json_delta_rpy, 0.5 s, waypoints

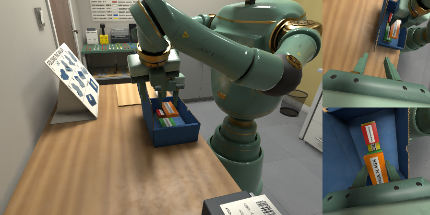R 463 72 910, 1 -1 -100, -99 12 -1, 46. L 578 241 1045, -13 -40 -91, -99 13 8, 44. Base. Camera 734 696 1258, -32 -82 -47, -93 36 1

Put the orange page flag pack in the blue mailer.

{"right": {"position": {"x": 0.7, "y": 1.9, "z": -40.0}, "rotation": {"roll": 0.0, "pitch": 0.1, "yaw": 0.3}, "grip": 0.33}, "left": {"position": {"x": 0.3, "y": 0.5, "z": 0.2}, "rotation": {"roll": -0.1, "pitch": 0.3, "yaw": 0.2}}, "base": {"forward": 0.0, "left": -0.3, "turn_left": 0.0}}
